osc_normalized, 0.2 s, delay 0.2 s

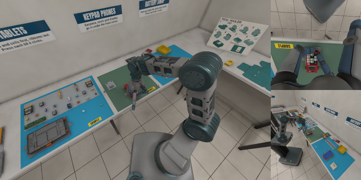R 419 209 89, 0 0 -100, 4 100 0, 14, tips 0 -17 157, 124 0 138, 0 16 157, -124 0 138. Base. Camera 13 171 692, 59 6 -81, 11 -99 0

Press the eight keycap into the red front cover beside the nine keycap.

[0.213, -0.206, -0.013, 0.001, -0.003, 0.008, 0.82, 0.000, 0.000, 0.000, 0.000, 0.000, 0.000, 0.000, 0.000, 0.000, 0.000, 0.000, 0.000, 0.000, 0.000, 0.000]
